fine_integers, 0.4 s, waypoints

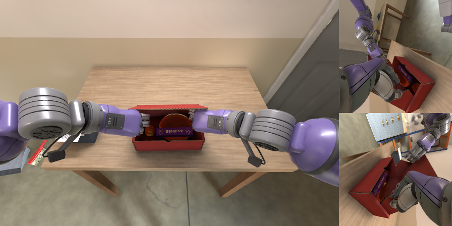R 444 -102 135, 68 0 -73, 6 100 5, 0, tips 15 33 124, 23 45 124, 4 48 124, -12 59 120. L 405 106 170, 61 -1 -79, 13 99 8, 18, tips 16 -26 124, 22 -58 125, 4 -59 124, -12 -65 122. Base. Head 0 52. Camera 153 0 547, 62 0 -79, 0 -100 0
44391,-10210,13462,919,23887,310,0,1534,3290,12364,2256,4470,12357,356,4798,12402,-1186,5857,12050,40452,10621,17036,1932,24795,523,1817,1632,-2553,12368,2238,-5832,12489,427,-5907,12428,-1212,-6475,12157,0,0,0,-13,9070

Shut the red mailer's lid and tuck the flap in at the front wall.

44491,-10256,13354,905,23910,294,0,1676,5159,11734,1874,3367,11771,363,4644,12335,-1184,5840,12042,37809,8195,20844,8227,25047,1987,3021,1461,-2407,12449,2122,-6897,12507,426,-6789,12483,-1210,-6952,12176,-16,-10,7,-7,9052
